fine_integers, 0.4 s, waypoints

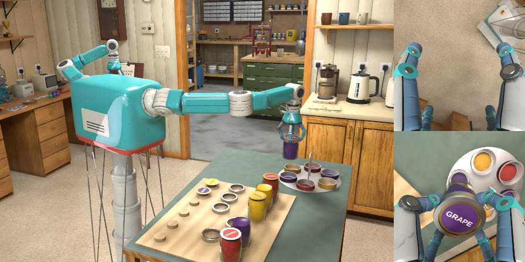R 442 -661 1051, 0 0 -100, 35 -94 0, 64, tips 0 -38 122, 39 0 122, 0 39 123, -39 0 122. L 347 438 1202, 0 0 -100, 0 -100 0, 126, tips 0 73 123, 73 0 123, 0 -73 123, -73 0 123. Base. Camera -1046 -1365 1645, 72 61 -33, 64 -77 -3
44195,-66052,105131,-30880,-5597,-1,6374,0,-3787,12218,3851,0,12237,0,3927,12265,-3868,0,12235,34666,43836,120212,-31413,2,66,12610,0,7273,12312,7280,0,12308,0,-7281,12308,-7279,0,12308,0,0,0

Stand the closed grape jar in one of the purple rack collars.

44349,-65801,97756,-30885,-5609,-60,4927,0,-1005,11190,-129,0,10437,0,-71,10513,123,0,10397,34427,43949,120263,-31417,-1,11,12610,0,7273,12311,7281,0,12308,0,-7281,12308,-7279,0,12308,-200,-18,29
